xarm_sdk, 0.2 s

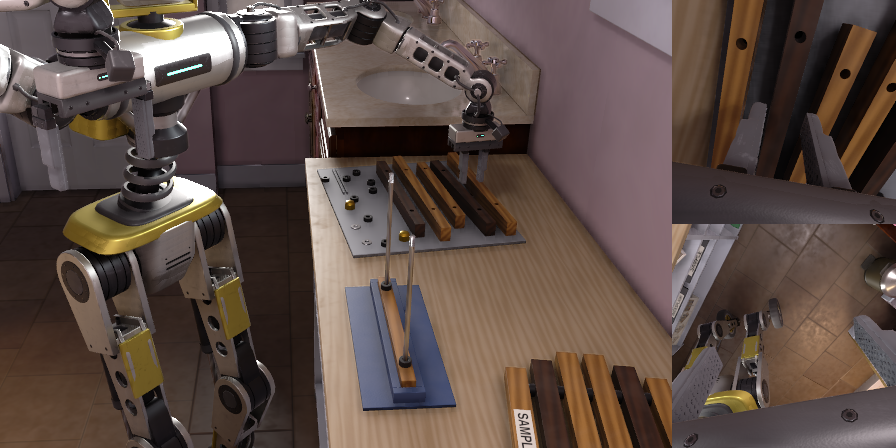R 336 -322 437, 0 0 -100, 0 -100 0, 110. L 320 629 94, -1 0 -100, -62 -78 0, 30. Base. Camera 1054 -799 778, -55 70 -46, 78 62 1
right.set_servo_cartesian([335.7, -321.8, 437.3, -179.9, 0.0, 0.0])
right.set_gripper_position(850)
left.set_servo_cartesian([320.4, 628.7, 94.4, 179.8, 0.2, -38.3])
left.set_gripper_position(233)
base.move(0.0, 0.0, 0.0)

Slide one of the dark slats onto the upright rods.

left.set_servo_cartesian([286.4, 655.6, 83.9, 179.9, 0.2, -38.3])
base.move(-0.1, 0.0, 0.0)
